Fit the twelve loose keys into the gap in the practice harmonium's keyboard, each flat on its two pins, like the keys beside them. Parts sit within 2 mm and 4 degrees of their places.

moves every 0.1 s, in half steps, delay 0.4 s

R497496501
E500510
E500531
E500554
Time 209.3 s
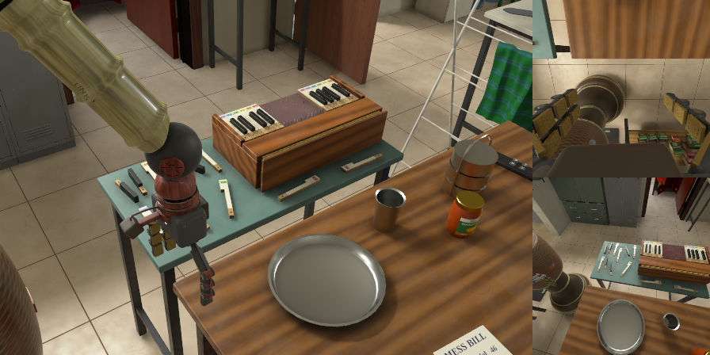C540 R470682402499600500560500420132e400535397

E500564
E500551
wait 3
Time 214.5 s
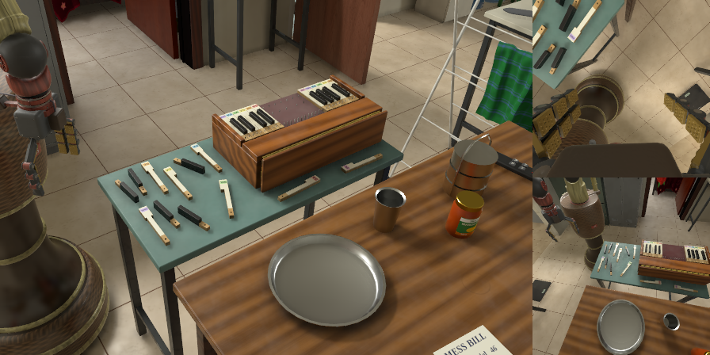C540 R393682472499600501484501401132e341535519

B512549467
B514553465
B515557462
B516561459
B517564456
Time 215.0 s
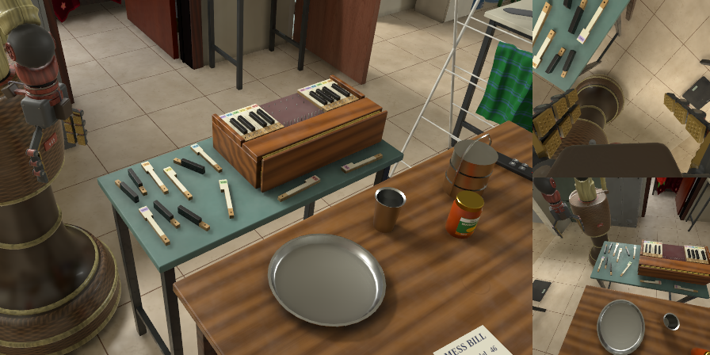C540 R394682483499600501475501403132e345535533

B518567455
B519569454
B519570453
B520571451
B520572451
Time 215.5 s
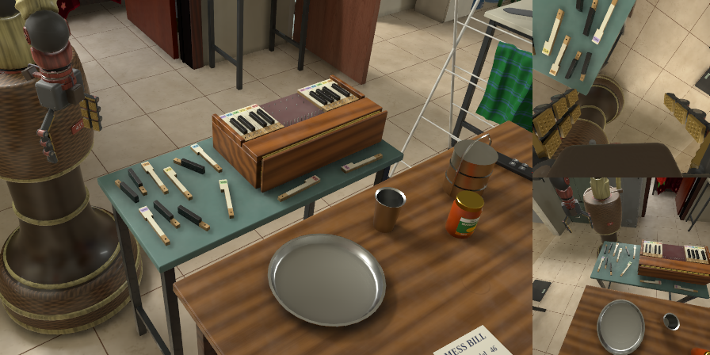C540 R397682499500600501460501408132e356535555

B519572452
B519571453
B519569453
B518567454
B517565456
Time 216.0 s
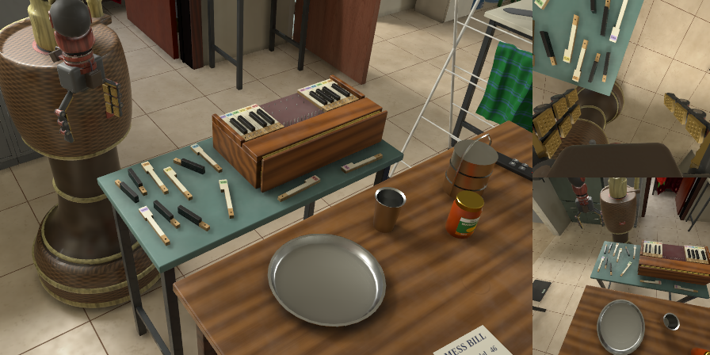C540 R403682518500600501445501417132e373535580

B517562458
B516558461
B514554463
B513550466
B512546469
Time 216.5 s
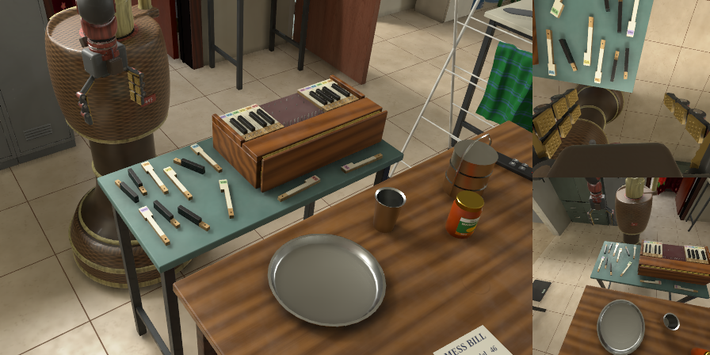C540 R413682534500600501431501427132e394535601

B510541473
B508535477
B507529481
B506523484
B504517488
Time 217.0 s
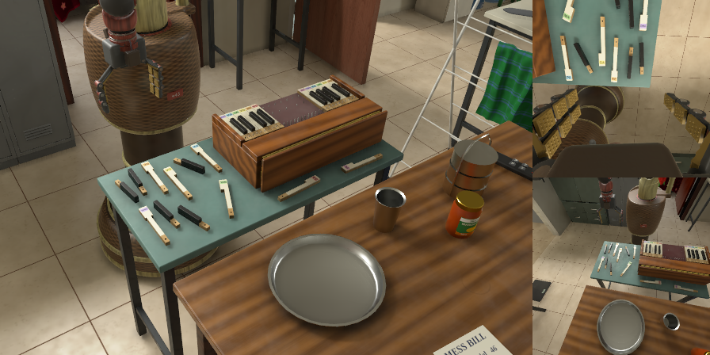C540 R422682545500600501422500437132e412535614

B502510493
hold
hold
hold
hold
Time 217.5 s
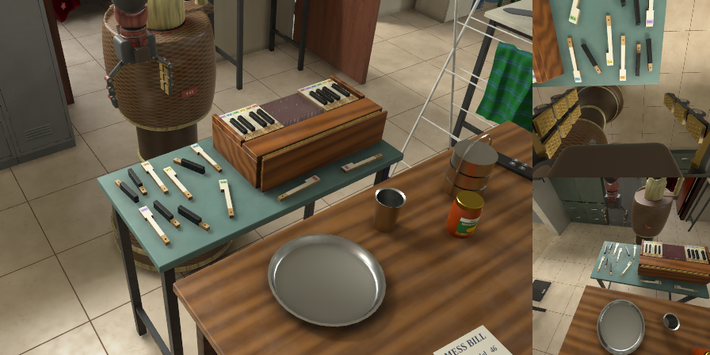C540 R426682550500600501419500442132e422535620

hold
hold
hold
hold
R501500503500500500460
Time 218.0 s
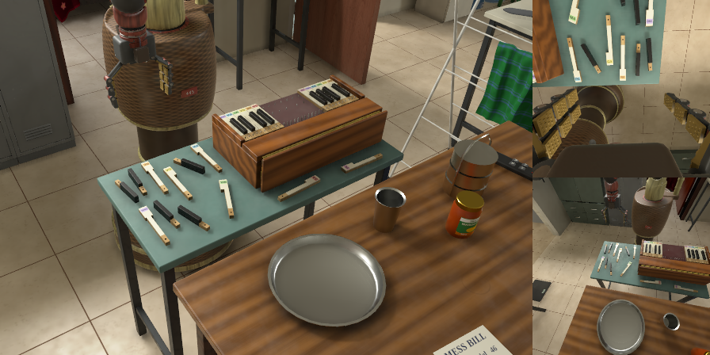C540 R426682550500600501419501442132e423535620

R501504503500500500460
R502516501500500500460
R501530498
R503544495500500500460
R505552491498502499460
R507556490498502499460
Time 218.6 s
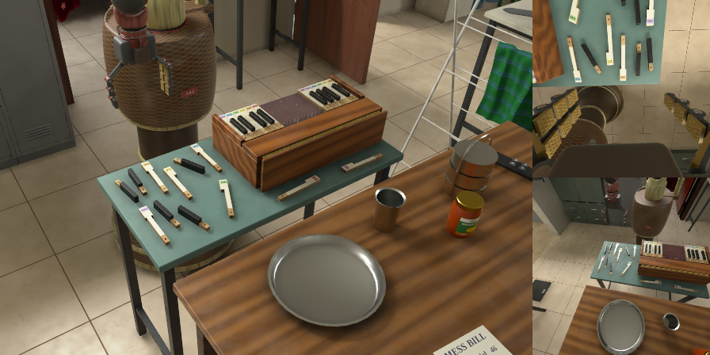C540 R426683550500600501419501442132e423535620

R507558490497502501460
R509558487497502501460
R510558485498502499460
R510558485498502499460
R508556484498502499460
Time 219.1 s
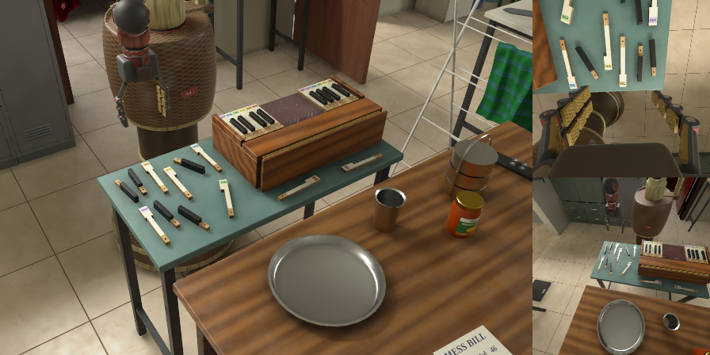C540 R427695548500600501418501443096e424542610

R507556486500502500461
R507556486
R507556490497500501500
R506554492
R505546496498502499500
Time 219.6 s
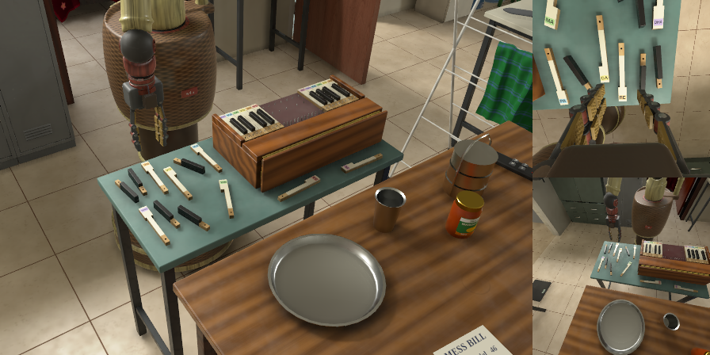C540 R429712543500600501417501444050e425553598

R501536498
R500520500
R501508503
R502500501
hold
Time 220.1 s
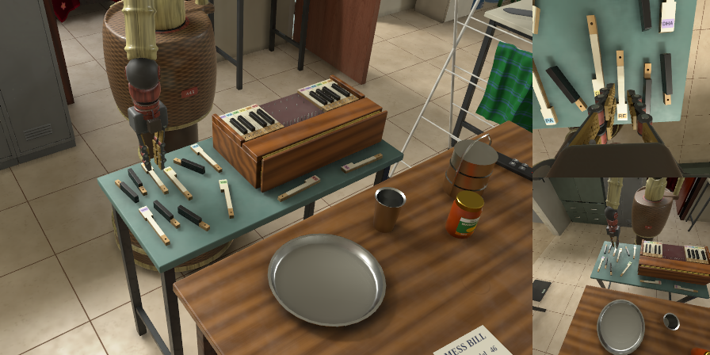C540 R431728540500600501416500445020e427564588

hold
hold
hold
hold
R500492504
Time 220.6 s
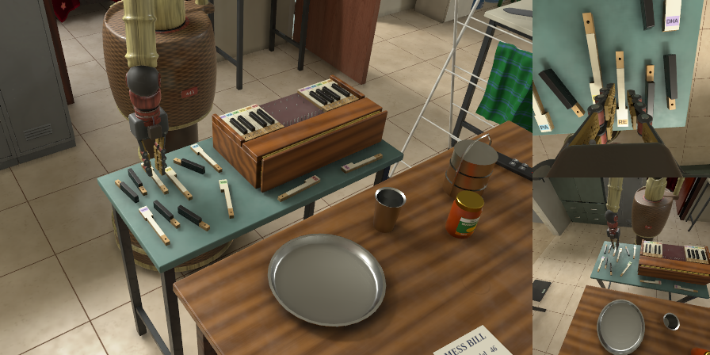C540 R431731540500600500416500445020e427567586

hold
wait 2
R500506500
R500514500
R501522503
R501522503
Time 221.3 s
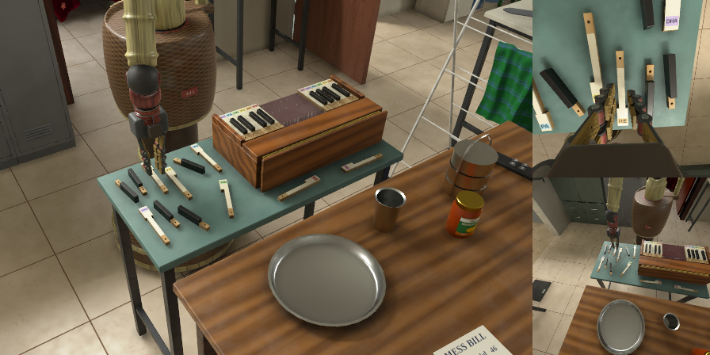C540 R431731540500600500416500445020e427567586

R500514504
hold
hold
R501496503499500502480
hold
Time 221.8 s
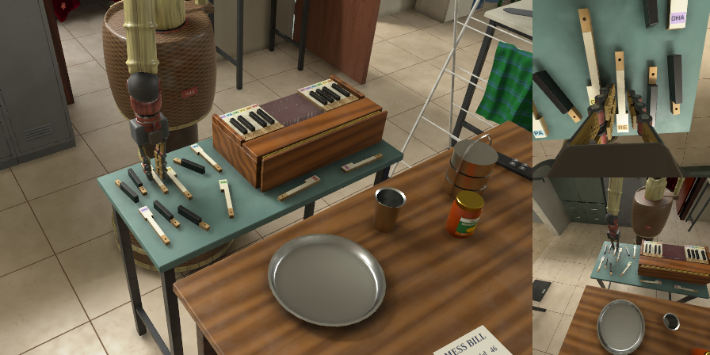C540 R431736540500600500416500445020e427570584

hold
hold
hold
hold
hold
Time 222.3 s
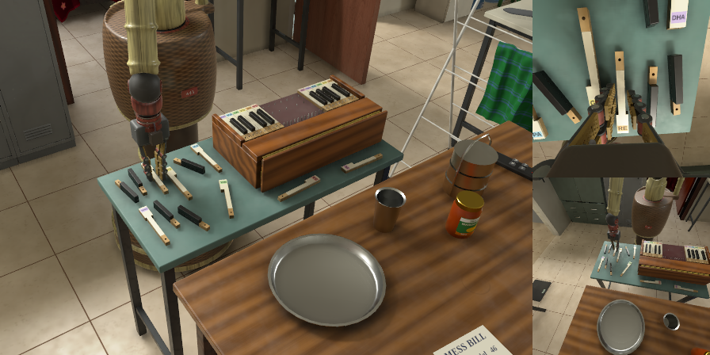C540 R431736540499600500416500446019e428571583

hold
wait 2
R499482502
R501460503
R506426505
R516400513
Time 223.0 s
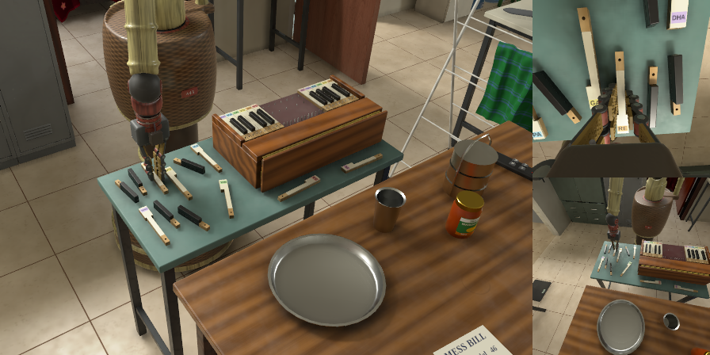C540 R431736540500600500416500445012e428571583

R546384529
R577384547
R599402561501498498500
R610426567
R611458568
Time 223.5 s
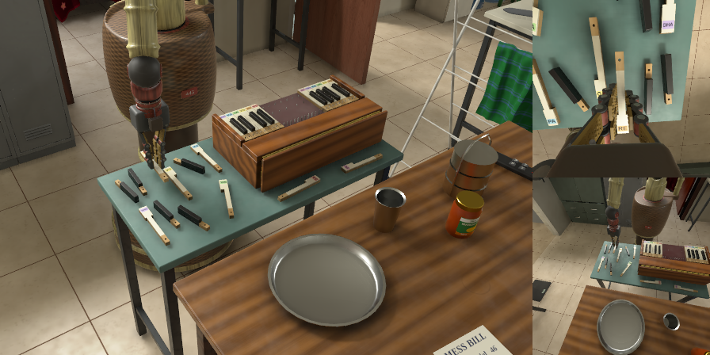C540 R433723541500600499416499445012e428560591

R611484568
R612498570
R612498570503498499500
R610498569
R610498569502498496500
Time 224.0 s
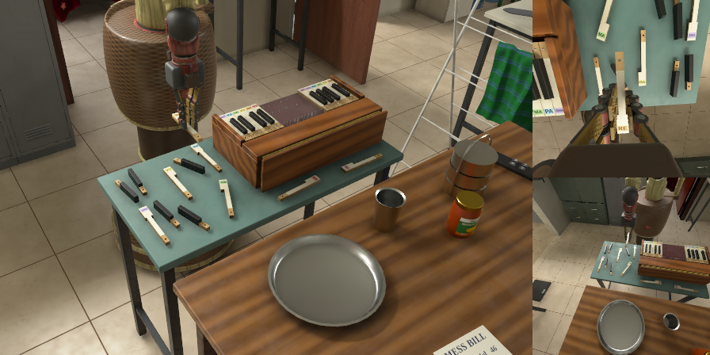C540 R460700557499600499417499445012e442543614

R610498569
R611496568
R611498568
R611498568
R610498569
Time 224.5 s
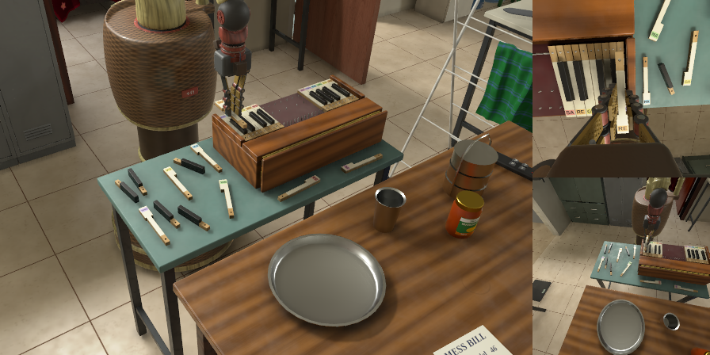C540 R487701573499600499417498444012e454543621

R610496567502498496500
R606500565
R599502561
R572512547
R543520530
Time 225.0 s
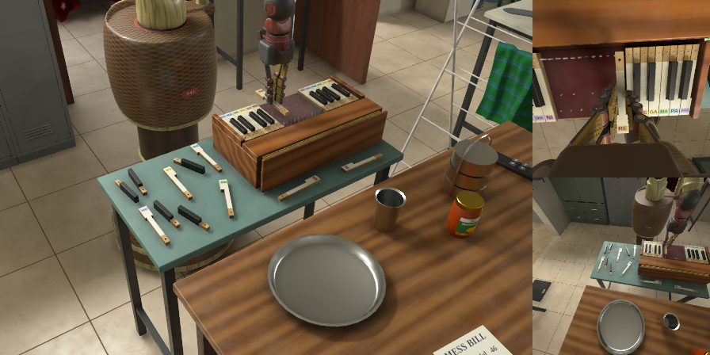C540 R517700591499600499417498444012e469545630

R516516513
hold
R498496499
hold
hold
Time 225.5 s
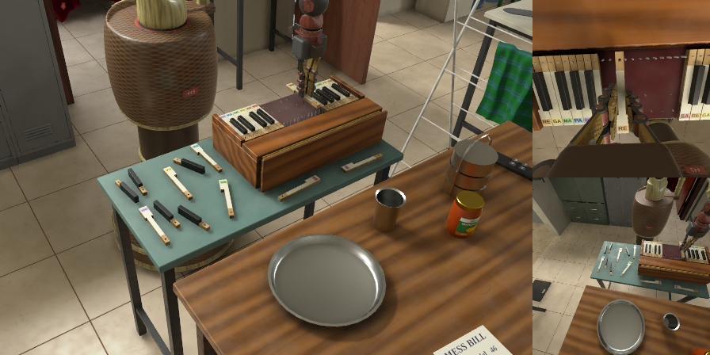C540 R539703604499600499418499443012e481550635

hold
R498498499
hold
hold
hold
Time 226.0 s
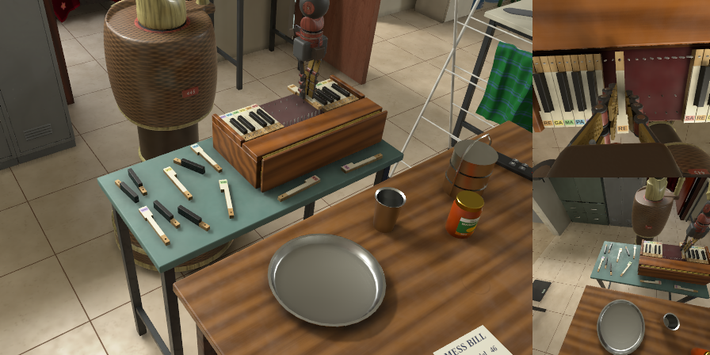C540 R539704605500600500418500443012e482551635

R495498502
R492502503
R492504503
R495506502
R497506501
R497508501
R497508501
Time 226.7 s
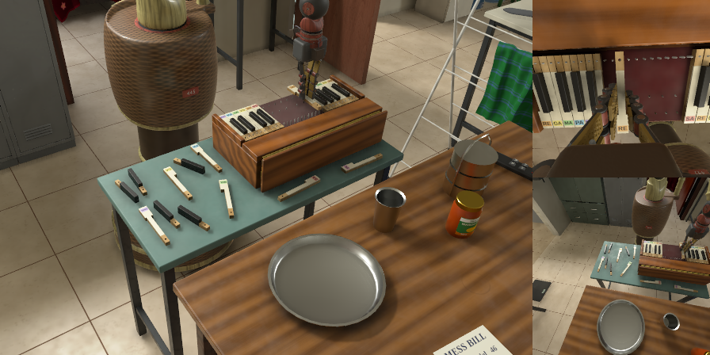C540 R539705605500600500418500443012e482551635

R497508501
R497506501
R497506501
R497506501
R497508501
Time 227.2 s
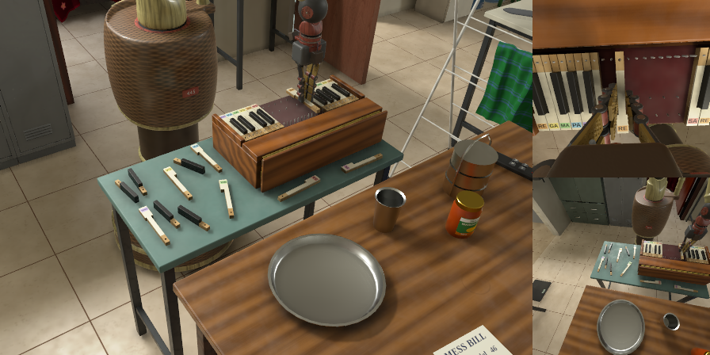C540 R539708605500600500418500443012e483553634

R497508501
R497506501
R497504501
R497496501
hold
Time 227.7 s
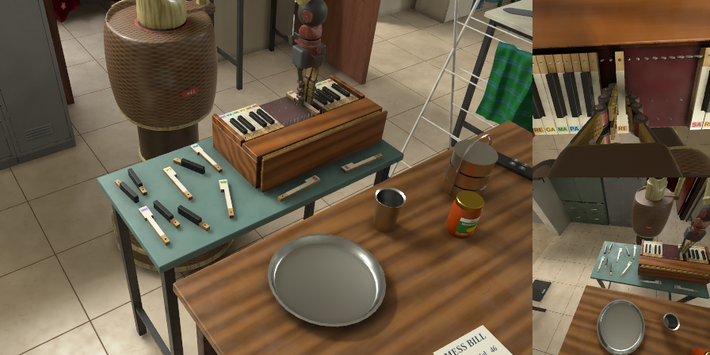C540 R539711605500600500418500443012e485555634

hold
hold
hold
hold
R497496501500500500510
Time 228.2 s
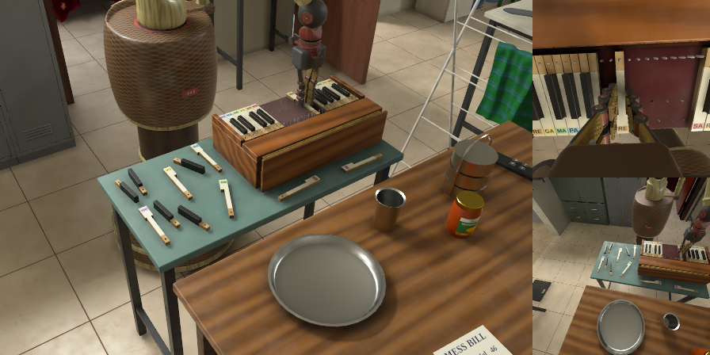C540 R539711605500600500418500443012e485555633

R497496501500500500505
hold
hold
hold
hold
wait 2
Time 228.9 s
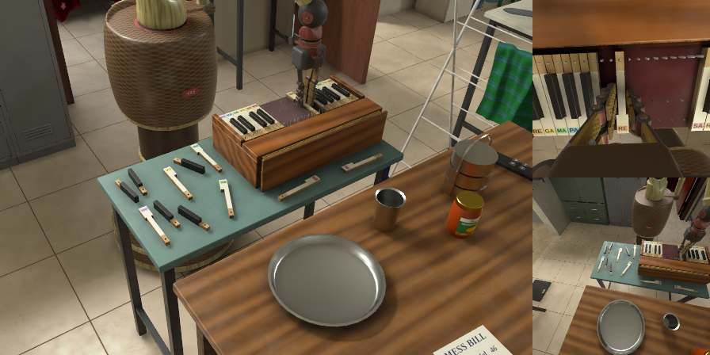C540 R539711605500600500418500443021e485555634

hold
hold
hold
R496496500
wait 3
R497482501
R496466500500500500503
R492454498
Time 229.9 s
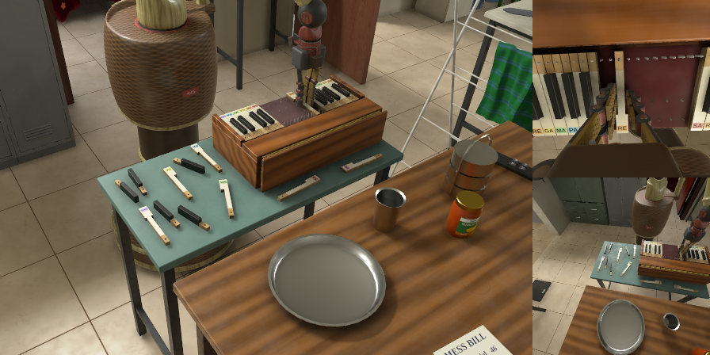C540 R538711605500600500418500443017e485555633

R486456493
R463470472
R436488450
R416498436
R405498427
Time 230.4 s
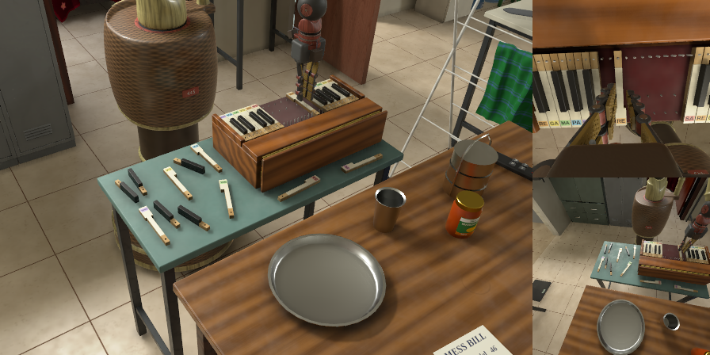C540 R538705605500600500418500443017e482551635

R401498426
R400496427
R400498427499498502500
R400498425
R400498425
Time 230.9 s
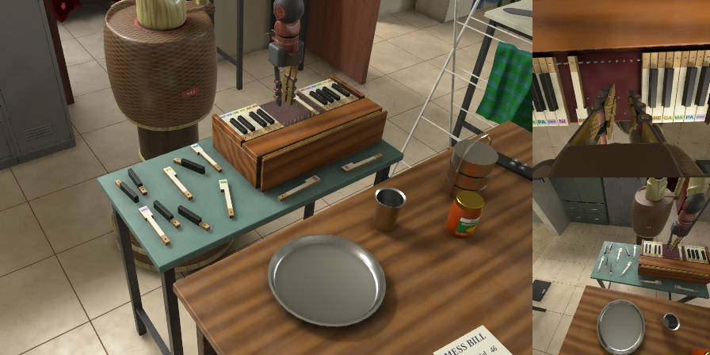C540 R519702589501600500418501443020e471547629

R401496425
R401496425
R401498423
R400506425
R401518423
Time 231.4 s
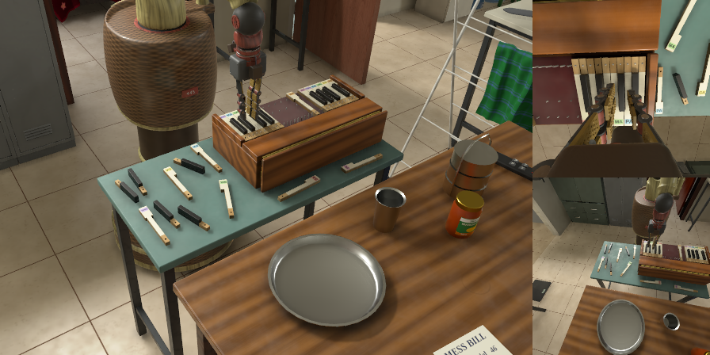C540 R493702569501600501418501442020e458546618

R402550424
R404580425
R409600432
R421598440
R449574464
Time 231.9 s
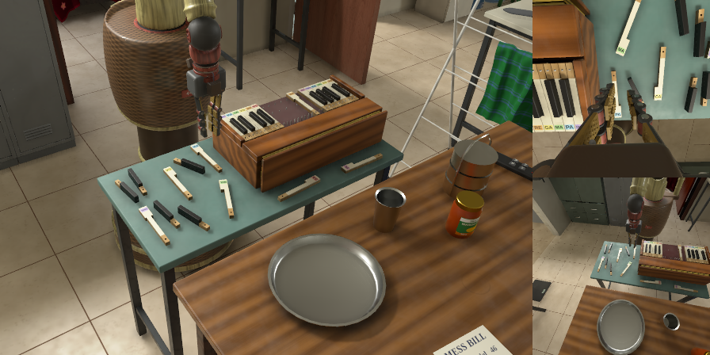C540 R464707547501600501418501442020e443552603

R476542485
R495516497
hold
hold
hold
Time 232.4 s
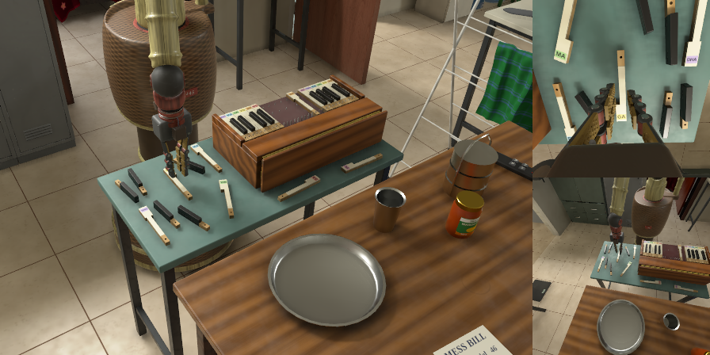C540 R447728534501600502418502442020e437567587

hold
hold
R504496502
hold
hold
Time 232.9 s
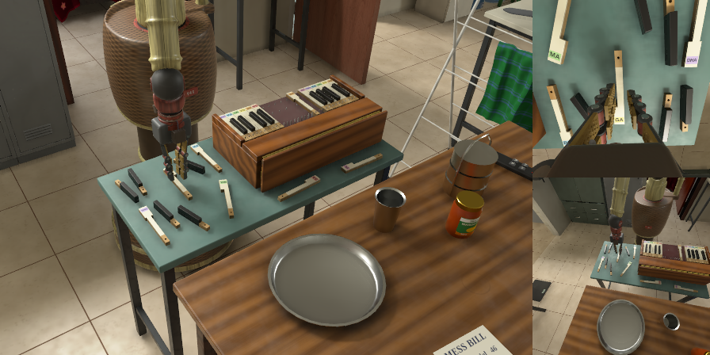C540 R447730534500600500418501442020e437569586

hold
R501508503
R503520504
R503526504
R501524503
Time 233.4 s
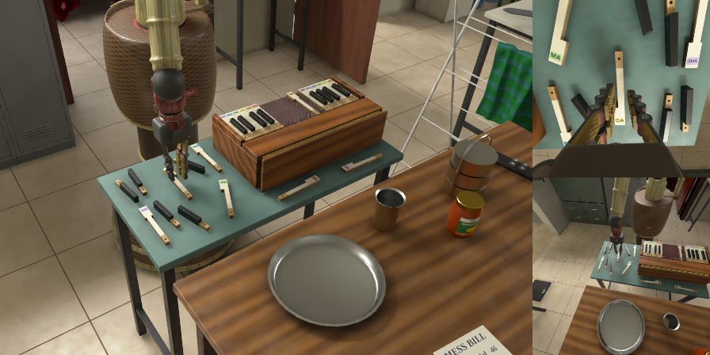C540 R448730534500600500418500442020e437569586

R500514504
hold
hold
R501496503497500501480
hold
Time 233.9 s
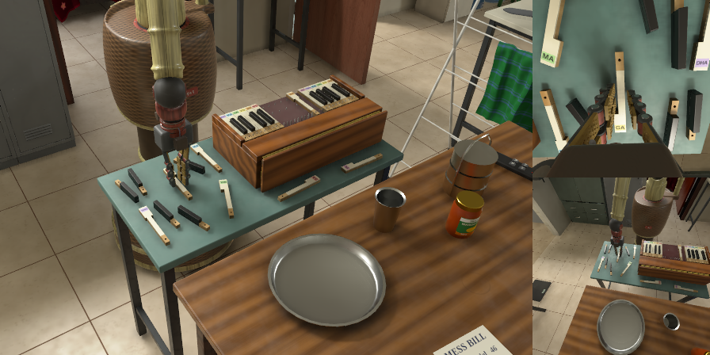C540 R448736534500600501418501442020e438573583

R501498503500500500500
hold
R499496502
hold
hold
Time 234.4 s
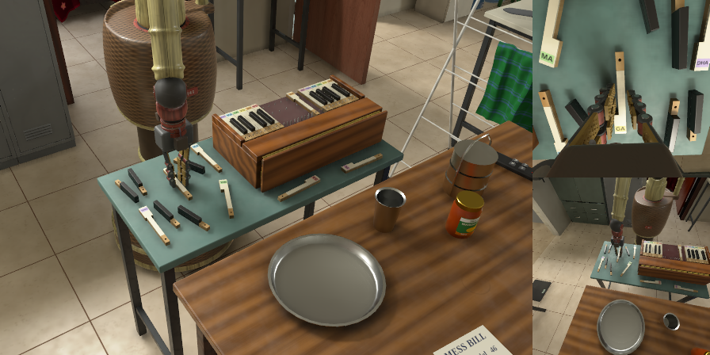C540 R448736534500600499418500442020e438574583

hold
hold
hold
R501482503
R501464503
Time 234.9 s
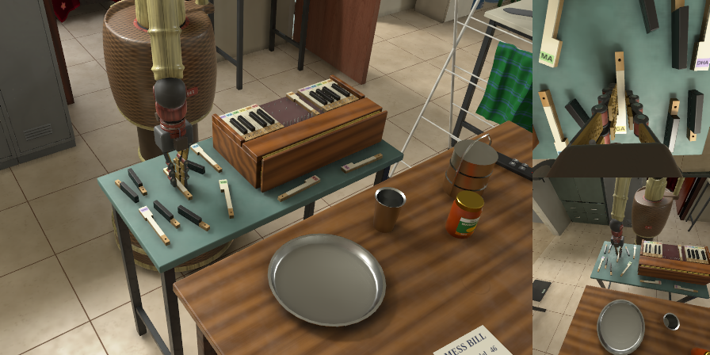C540 R448736534500600500418500442012e438574583

R503432506
R511406513
R534388529
R562390550
R584402567
R596420575
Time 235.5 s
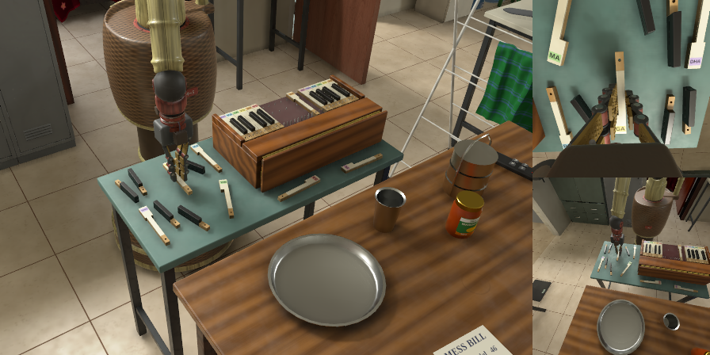C540 R448729534500600500418500442012e437568587

R598452576
R597480578
R597496578
R599498579
R599498579
